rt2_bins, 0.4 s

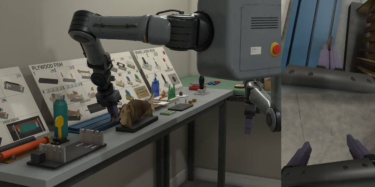R 324 -431 812, 9 -1 -100, 60 -80 6, 94. L 595 131 905, 22 -45 -87, -90 -44 0, 5. Base. Camera -1063 1220 1321, 79 -59 -16, -60 -80 -1

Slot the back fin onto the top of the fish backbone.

0 128 128 128 128 128 128 0 105 114 193 129 129 132 255 128 128 128
